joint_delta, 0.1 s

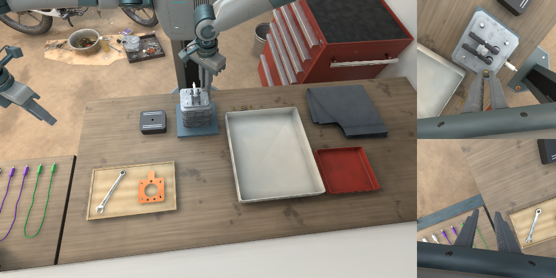R joints 124 67 -113 94 -77 98 -124, 558 -511 227, 0 0 -100, 52 85 0, 33. L joints 126 17 -112 120 -64 66 42, 447 23 185, 0 0 -100, -75 -66 0, 12. Torso joints 670. Base. Camera 973 -44 813, -43 7 -90, 12 99 2

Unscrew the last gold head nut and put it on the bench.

R499500500500500499500500 L550471445501535441830488 B500500500
